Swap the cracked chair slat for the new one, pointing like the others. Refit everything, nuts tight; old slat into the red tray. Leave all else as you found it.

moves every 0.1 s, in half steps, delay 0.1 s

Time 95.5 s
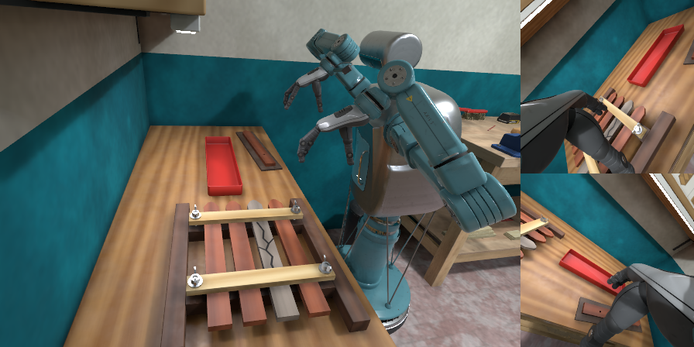C528 R543563493500600500400500509096t515488623i521606624m504606625e563517564 L545570406500600500600500491096t515512623i521394624m504394625e607568361

hold
B502503503
B508511510
B516521519
B523531528
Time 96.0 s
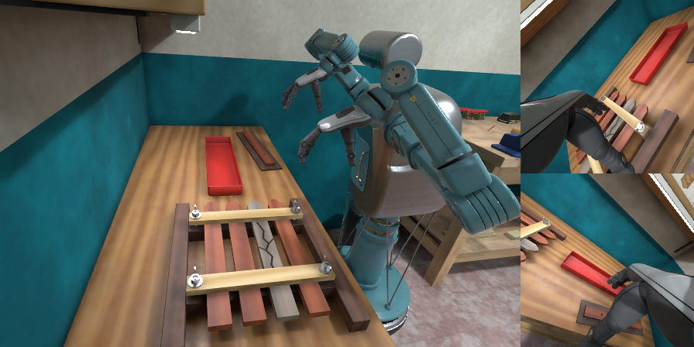C528 R540563489500600500400500507096t515488623i521606624m504606625e561517562 L545570401500600500600500493096t515512623i521394624m504394625e607568359

B529539536
B533545541
B535549544
B535550545
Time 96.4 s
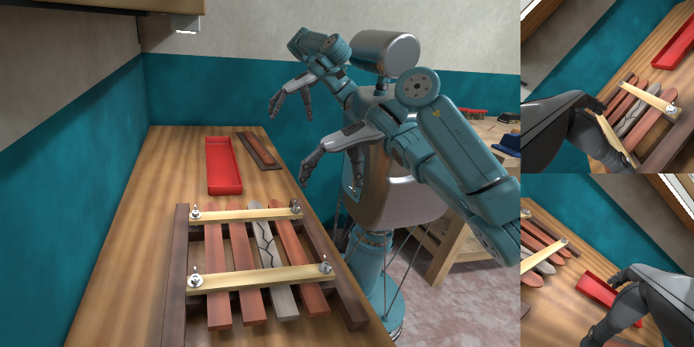C528 R527563459500600500400500495096t515488623i521606624m504606625e541517537 L541570373500600500600500505096t515512623i521394624m504394625e608568340

B534548544
B532543540
B527537534
B521529527
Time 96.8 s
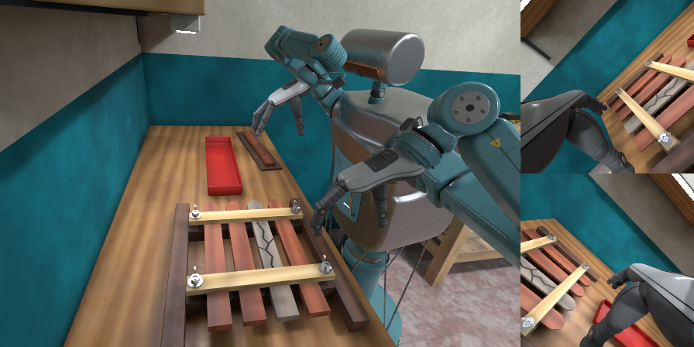C528 R516563424500600500402500482096t515488623i521606624m504606625e519517502 L542570340500600500598500518096t515512623i521394624m504394625e612568316

B514520518
B507509509
hold
hold
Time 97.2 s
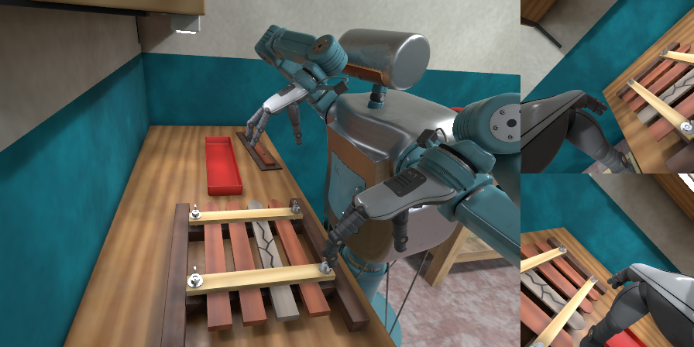C528 R514563411500600500403500477096t515488623i521606624m504606625e512517485 L543571328500600500597500522096t515512623i521394624m504394625e616568305

hold
hold
hold
hold
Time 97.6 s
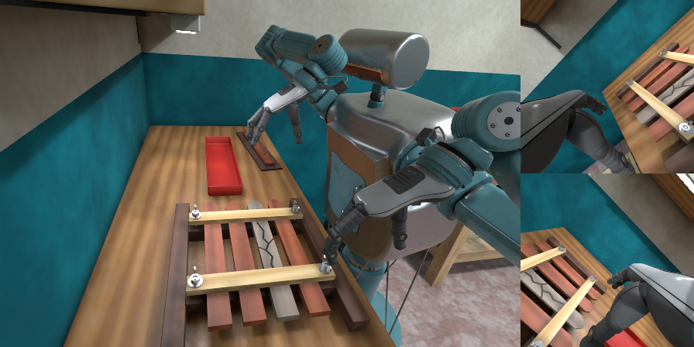C528 R514563412500600500403500478096t515488623i521606624m504606625e512517486 L543570329500600500597500522096t515512623i521394624m504394625e616568306

hold
R500502500 L500502500
Re500494500 Le507494503
Re502488501 L500502500e514490504
R500500500e502484501 Le515486504
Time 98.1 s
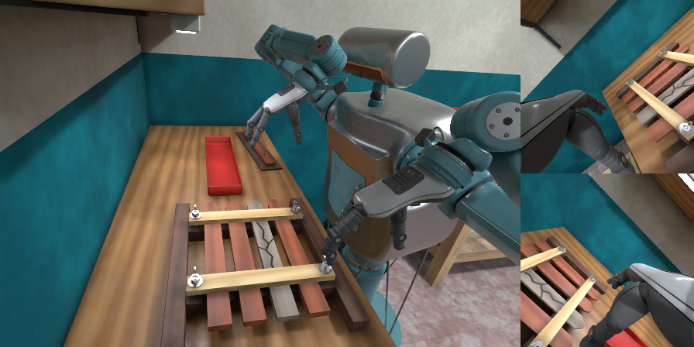C528 R514563412500600500403500478096t515488623i521606624m504606625e512515486 L543570329500600500597500522096t515512623i521394624m504394625e617567306

R498504499e502484501 Le517484505
Re502480501 Le521480507
Re502478501 Le523478508
Re504476500 Le523474508
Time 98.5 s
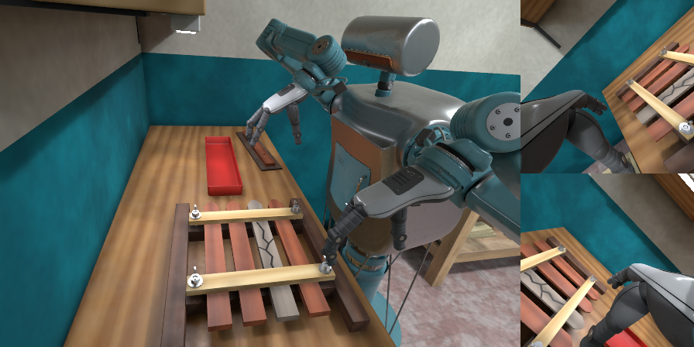C528 R514564412500600500403500478096t515488623i521606624m504606625e512513486 L543571329500600500597500522096t515512623i521394624m504394625e620564307

Re504478500 Le521476507
Re503480499 Le519478506
Re503478499 Le519476506
Re503478499 L500500500e519474506
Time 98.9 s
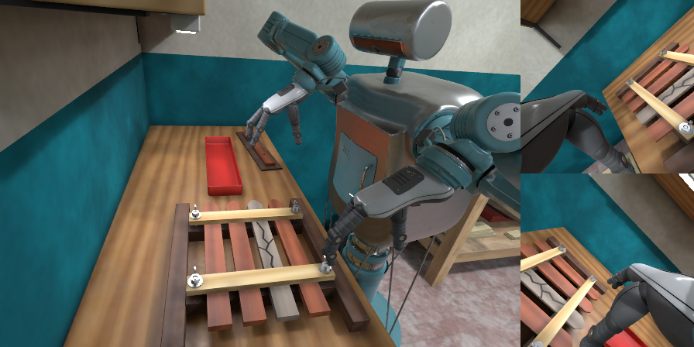C528 R514564412500600500403500478096t515488623i521606624m504606625e513508486 L543571329500600500597500522096t515512623i521394624m504394625e625559309

R502500501e503478497 L500500500e519472506
R500498500e503478497 L500500500e519472506
Re503478497 Le519470506
Re503482497 Le515474506
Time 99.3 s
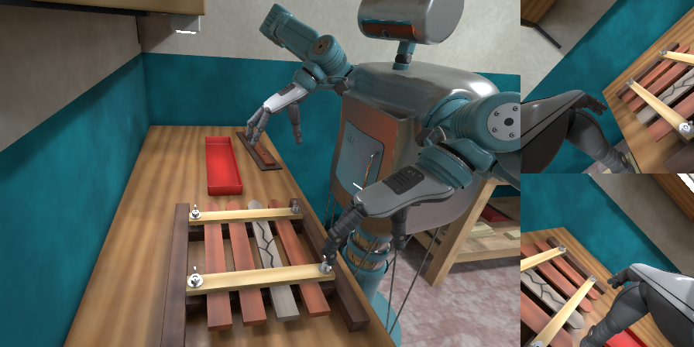C528 R514563412500600500403500478096t515488623i521606624m504606625e514503486 L543571329500600500597500522096t515512623i521394624m504394625e629553310

R500500500e503486499 L500498500e509482504
Le504494502
hold
hold
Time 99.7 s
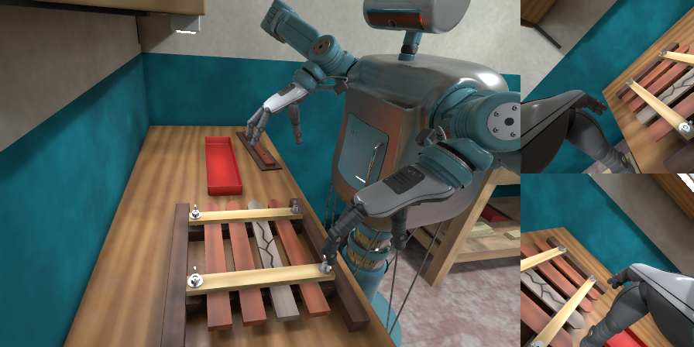C528 R514564412500600500403500478096t515488623i521606624m504606625e514500485 L543570329500600500597500522096t515512623i521394624m504394625e631549311

hold
hold
hold
R503510497t500502501i500498501m500498500 L498510514500502500500t500498501i500502501m500502500
R509522495500498500500t500507501i500493501m500492500 L494524530500508500500t500493501i500507501m500508500
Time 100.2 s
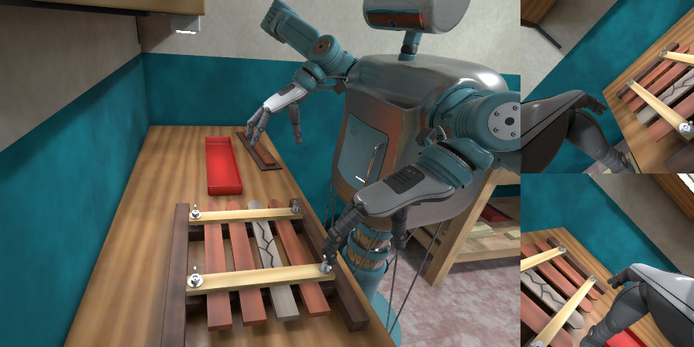C528 R514564412500600500403500478096t515488623i521606624m504606625e514500485 L543570329500600500597500522096t515512623i521394624m504394625e631549311

R512532492500490500500t500511501i500489501m500488500 L491532542500528500500t500489501i500511501m500512500
R514540488500482500500t500512501i500487500m500488500 L490536548500548500500t500488500i500513500m500512500
R516546487500470500500t500512500i500489500m500488500 L492536549500556500500t500488500i500511500m500512500
R517550486500462500500t500512500i500489500m500488500 L492534544500560500500t500488500i500511500m500512500e498486495
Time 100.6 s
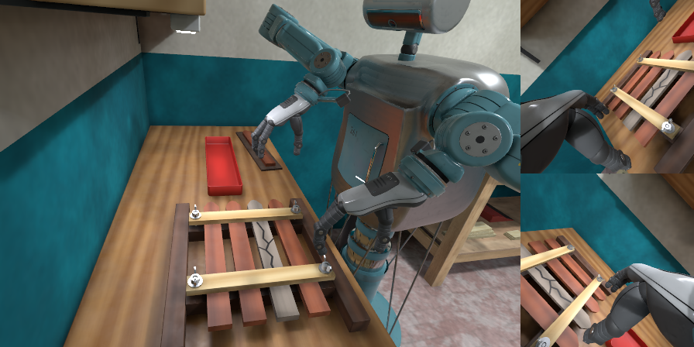C528 R517571409500600500405500468078t515500625i521592625m504594625e513503483 L541578339500600500600500497078t515500624i521408625m504406625e630548311

R516550487500458500500t500511500i500488500m500488500 L491530542502560501500t500487500i500512500m500512500
R516548487500456500500t500512500i500488500m500488500 L492528540502560501500t500487500i500512500m500512500
R516546487498456499500t500511500i500489500m500488500 L492528538500560500500t500489500i500511500m500512500
R516544489498456499500t500509500i500495500m500495500 L493530536500560500500t500497500i500502500m500501500
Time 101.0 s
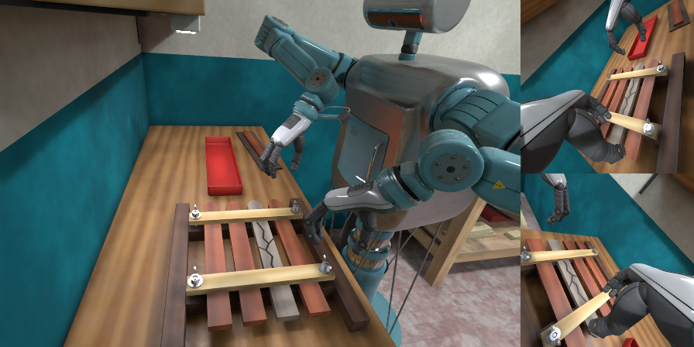C528 R521583406500600500423500437047t515515625i521577626m504577625e509512485 L540585349500600500586500449046t515484624i521423626m504423625e625543308

R516546489500456500500t500502500i500496500m500495500 L492530538500562500500t501486498i500509499m500504499
R514546488500458500500t500503500 L492530538500562500500t500499500i500503500m500503500
R514544488500462500500t500502499i500496499 L492530540502560501500i500502500m500501500
R513542490500468500500t501511498i500491499m500496499 L491532542502558501500t500490498i500509498m500506499
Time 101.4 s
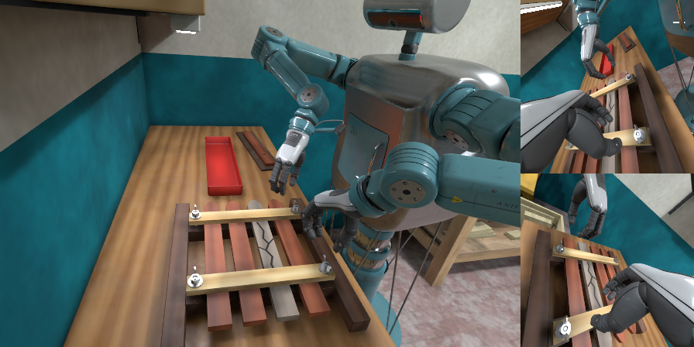C528 R524592404500600500443500418039t515519625i521573625m504573625e508517486 L538591356500600500559500419034t516477624i521429625m504426625e616535306

R509538493498474499500t500502500i500498500m500499500 L492536540500554500500t500501500i500499500m500501500
R504534495498482499500t500499501i500502501m500501500 L494540534499548502500
R501528498500490500500 L496538520499532502500
R503522499i500503500m500501500 L499532506500514500500
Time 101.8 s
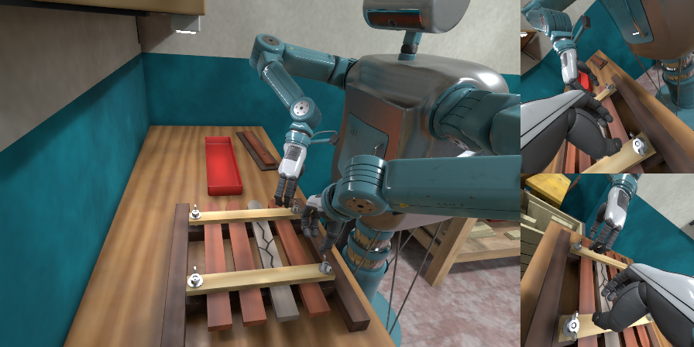C528 R525601403500600500459500409035t515522625i521571626m504572625e506524486 L536600364500600500524500403035t515478624i521428625m504428625e596524307

R503512499t500499500 L502518501502504501500
L500506500
L500500500500500500500
hold
hold
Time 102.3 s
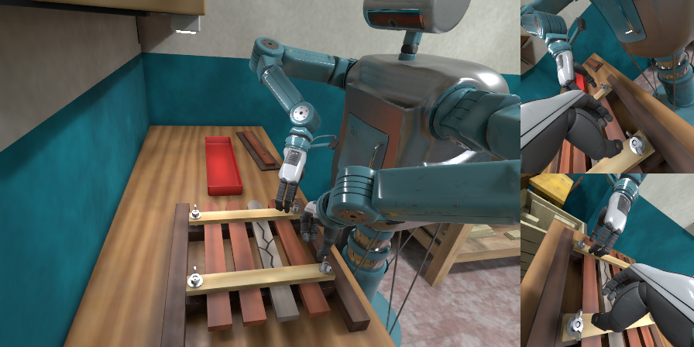C528 R526602403500600500459500409037t515521625i521572625m504573625e506525486 L536603364500600500522500402036t515479624i521428625m504428625e595525307

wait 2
R497514501 L498514499
R496528500 L498528499e482494506
R497532497 L500530496e483494504
R503526493 L501524492e493500501
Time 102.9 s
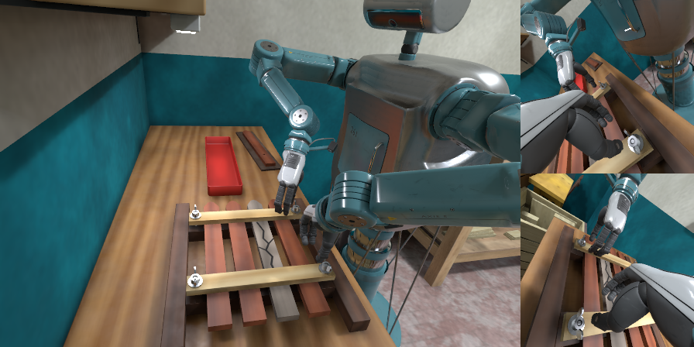C528 R525605403500600500459500409037t515521625i521572625m504573625e506527486 L536606364500600500522500402036t515479624i521428625m504428625e593525308

R511516485 L511516485e510504498
R520506478 L519508480
R535500485 L531502483
R545500497 L540500493
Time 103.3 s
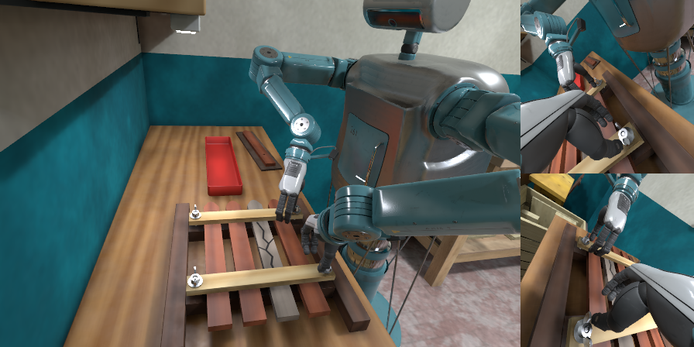C528 R527609400500600500459500409037t515521625i521572625m504573625e506531482 L538609361500600500522500403036t515479624i521428625m504428625e594525307

R542500518 L538498514
R531500535 L532498531
R508500547t503497500 L515500541t503499501
R483500545t502496500 L494500543
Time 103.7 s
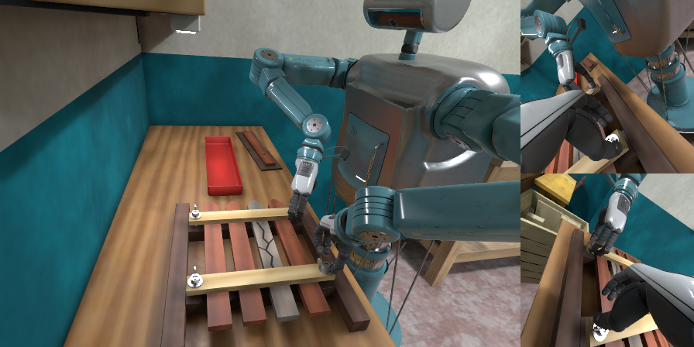C528 R535609402500600500459500409034t515524624i521572625m504573625e507532481 L546609363500600500522500402038t513481624i521428625m504428625e601527306

R462500527e492512549 L474500535
R454500506t499496500 L459498519t501495500
R457500484t497497500 L457498499t500495499
R469500465t495499500 L461498479t498495499
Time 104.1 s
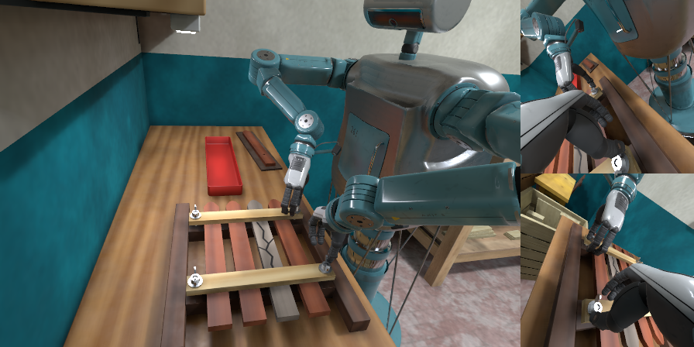C528 R528609408500600500459500409039t519519624i521572625m504573625e505533490 L541609370501600500522500402038t518481625i521428625m504428625e590523309

R491498455t495502500 L475500463t496496499e504500500
R513498454t496505500 L491500455e519500495
R533498469t499507500 L514500458t494502500e535504493
R547498487t503508500 L532502466t496505500e550512489
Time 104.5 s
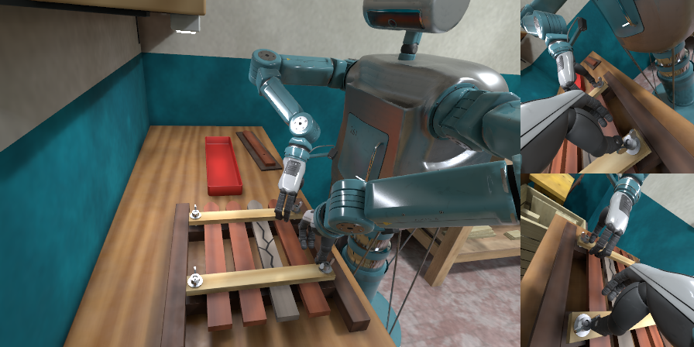C528 R526609401500600500459500409043t511515624i521572625m504573625e506533484 L537609364500600500522500403030t517473624i521428625m504428625e591523308

R547498512t507506500 L544502488t498506501
R539498532t509502500 L544500508t500506501
R516500544t509498501 L533500529t502505501
R490502544t506494501 L517500542t504503500
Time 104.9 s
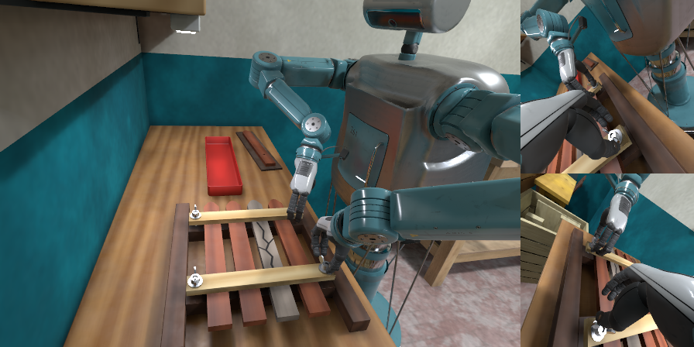C528 R534608402500600500459500409030t513528623i521572625m504573625e506534482 L544609361500600500522500402036t511478624i521428625m504428625e600526306

R466502529t502493501 L497500542t505501500
R455500509t499493501 L478498536t505498500
R456500486t496494501 L463498521t504495500
R464498467t494497500 L455500503t502493500
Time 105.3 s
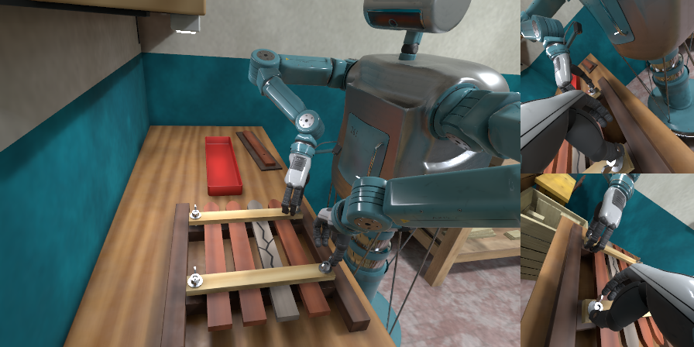C528 R530609408500600500459500409037t522521624i521572625m504573625e505533490 L544609369500600500522500402043t515485625i521428625m504428625e594523308

R487498455t494501499 L460500481t500492499
R512498453t495505499 L469498465t497494499
R534498467t498508499 L488500456t494496499
R546498483t502509500 L509502454t493501500
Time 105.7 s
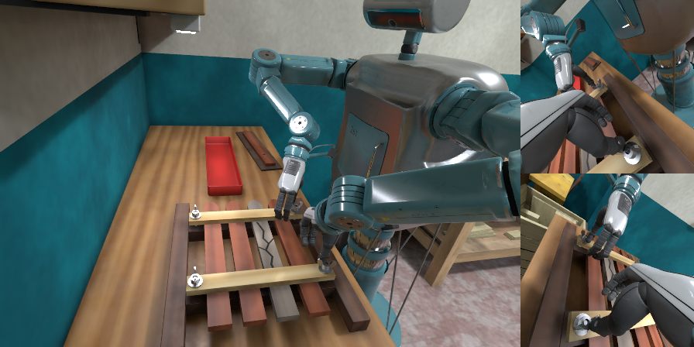C528 R527609400500600501459500409043t510515624i521572625m504573625e506533483 L536608366500600500522500403032t520474624i521428625m504428625e591524308

R549498508t507507500 L530502465t494504501
R542498529t509503501 L545500482t496506501
R519500543t510498501 L544500508t499506501
R494502545t507493502 L536500528t501505501
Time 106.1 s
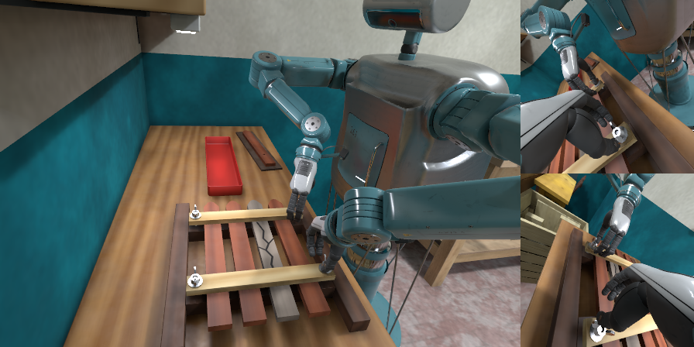C528 R534608402499600500459500409028t512529623i521572625m504573625e506534482 L542608360500600500522500403032t512475624i521428625m504428625e599526306

R470502530t504492501 L518500540t504504501
R456500512t500493501e497484527 L499498543t505501500
R455500487t497494500e500486504 L480500537t506498500
R464498467t494496500e503492484 L464500524t504495500
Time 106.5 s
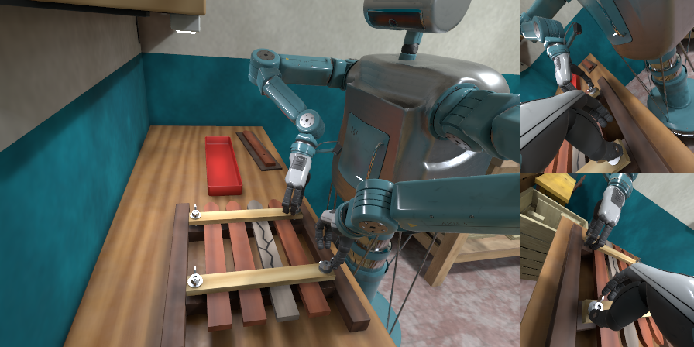C528 R529608408500600500459500409038t522520625i521572625m504573625e505532490 L545608368500600500522500402043t514485625i521428625m504428625e595524307

R485498454t494501500e504496465 L457500503t502493499
R508498451t495505500 L459498484t500492499
R531498463t498508499 L471498466t497493499
R546496483t502509499 L487500455t495496500
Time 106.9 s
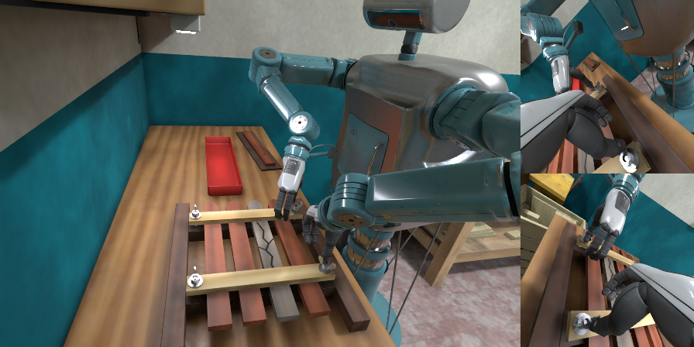C528 R526608401500600501459500409044t512514625i521572625m504573625e506532484 L538608369501600500522500403037t520479624i521428625m504428625e589523309

R550498506t506508500 L510502456t494501500
R544498525t509503501 L528502464t495504500
R519500541t509499501 L540500482t496506501
R496500546t507494501 L546500504t499507501
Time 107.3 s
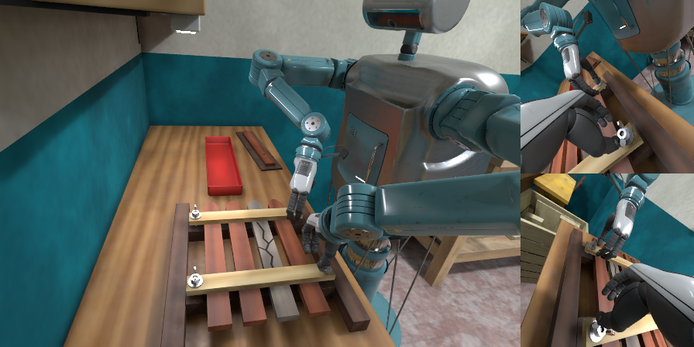C528 R534608402500600500459500409029t512529623i521572625m504573625e506533482 L539608361500600500522500403031t514473623i521428625m504428625e596526307

R471500533t504493501 L535500526t501506501
R457500514t500493501 L521500537t504504501
R456500490t497494501 L500500541t505501500
R463500469t494496500 L481500540t506498500
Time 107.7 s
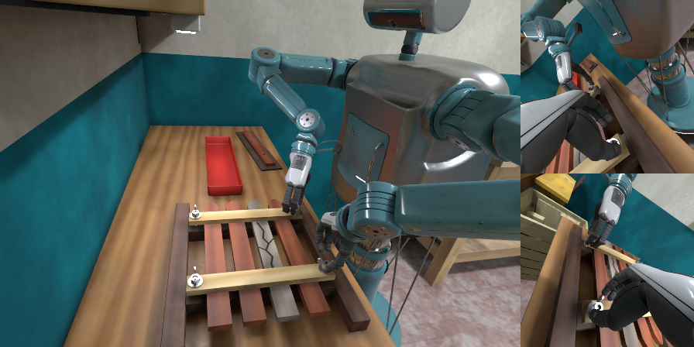C528 R529608408500600500459500409037t522521625i521572625m504573625e505531490 L546608365500600500522500402041t511484625i521428625m504428625e599526306

R484498456t493500500 L467500525t505495500
R506498450t494504499 L457500508t503493499
R529498462t497507499 L459498484t500492499
R544498480t501509499 L468498469t497493499e489498504
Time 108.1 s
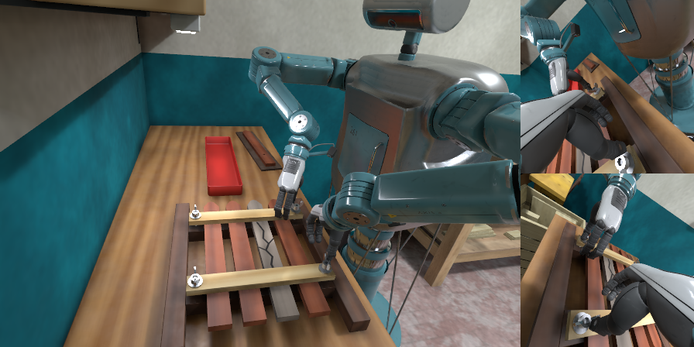C528 R526608402500600501459500409044t512514625i521572625m504573625e506531484 L540608370501600500522500402040t519483625i521428625m504428625e591524308

R549498503t505507500 L485498459t494496500e509498499
R544498523t510504501 L504500454t493500500e532506492
R518500540t506500501 L527502464t494504500e548516490
R493500543t502499500 L540502478t496506501e553516492
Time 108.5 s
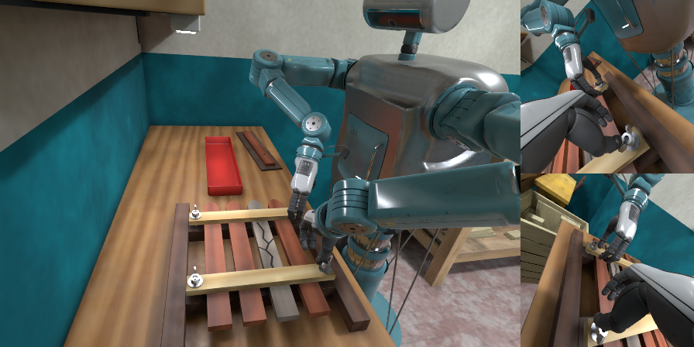C528 R535608403500600500459500409034t515524624i521572625m504573625e506533484 L538608362500600500522500403029t515472623i521428625m504428625e595525307

R476500531t500497500 L539502499t499507501
R467498516 L532500516t501505501
R469500502 L521500522t502502500
R476500494 L511500520
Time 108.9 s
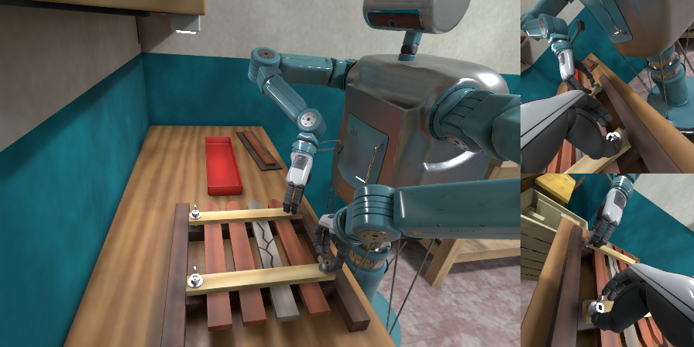C528 R530608409500600500459500409036t516522624i521572625m504573625e505532490 L545608362500600500522500403036t513479624i521428625m504428625e602526306

R485500494 L503500512t502500500
R496500498 L501500503
R508500506e500494500 L499500487
R519500512 L494500473
